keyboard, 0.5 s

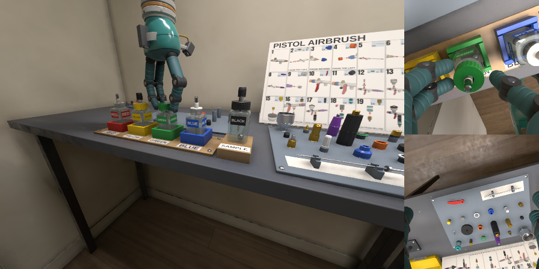R 245 -138 55, 0 100 0, -83 0 56, 126, tips 0 -75 146, 12 74 147, -12 74 147. L -79 38 305, -1 100 -1, 70 0 -71, 38, tips 0 28 146, 12 -27 146, -12 -27 146. Base. Head 34 20. Camera 122, 0 35 94, 100 0 0

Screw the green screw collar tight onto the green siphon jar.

L> a1 r1 w3 q63 j1
